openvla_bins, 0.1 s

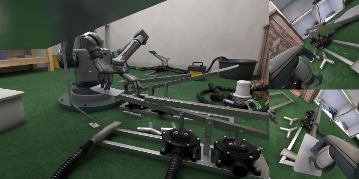R -146 -16 880, -17 94 30, 79 31 -53, 16, tips 15 34 122, 24 66 123, 6 63 124, -9 31 78, -18 32 70. L -11 27 1068, 10 99 6, -79 4 61, 60, tips 15 -10 122, 24 -85 123, 6 -85 123, -9 -31 79, -18 -32 70. Camera 495, 0 -97 -26

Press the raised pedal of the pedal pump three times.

133 113 122 128 128 128 44 128 128 128 128 127 128 128 128 128 128 128 128 128 128 128 128 128 128 128 128 128 166 128 128 128 128 128 128 128 128 128 128 128 128 128 128 128
